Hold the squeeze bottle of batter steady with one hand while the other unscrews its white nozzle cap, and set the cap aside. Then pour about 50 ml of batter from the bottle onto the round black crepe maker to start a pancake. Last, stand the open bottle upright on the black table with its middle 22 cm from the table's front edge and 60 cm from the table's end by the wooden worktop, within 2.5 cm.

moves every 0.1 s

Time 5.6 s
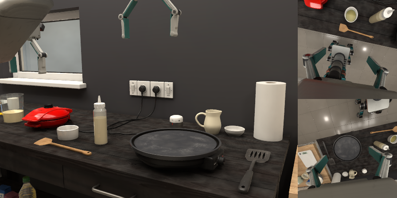C509 R499490453500600500413500550144e463451381 L392516496500600500587500450144e315467528

R500500500500500500460
R498504501499496501460
R494510503498490501460
R490517506496481502473
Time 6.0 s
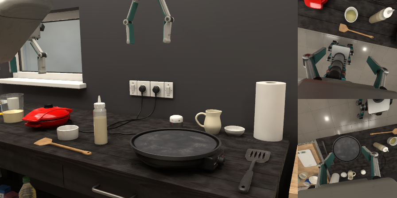C509 R498491453499600499411500545104e463451382 L392516496500600500587500450144e315467528

R487523508493473502500
R486527509491465502500
R484531510489458502500
R484532510488453501500e500499519
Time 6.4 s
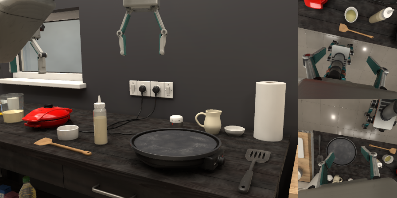C509 R493500456500599489400501509100e463451386 L392516496500600500587500450144e315467528

R484531509487450500500e499498518
R485529509487449498500e502502515
R486528509488449496500e503503511
R487527509489449494500e503503506
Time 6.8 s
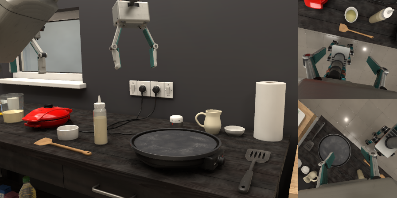C509 R489509459512597478411500455100e463451391 L392516496500600500587500450144e315467528

R488526509489449492500e501501502
R489524509491449491500
R489523509492449490500
R489523509494449489500
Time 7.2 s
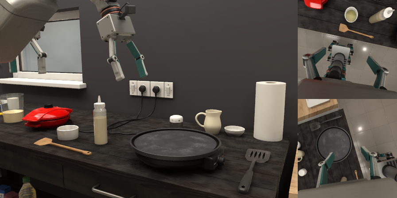C509 R485517462534592480448500414100e463451391 L392516496500600500587500450144e315467528

R489523509495449488500
R489523510497449488500e510512475
R488522511498449487500e513517470
R488522511501449487500
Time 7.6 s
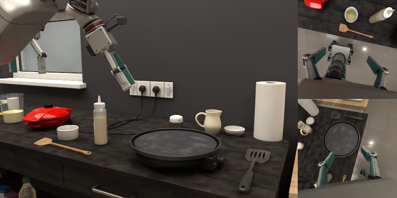C509 R482524465552585501502500400100e466453384 L392516496500600500587500450144e315467528

R488522511502449487500
R488522511504449488500
R487522511506449489500
R486521510507451490500
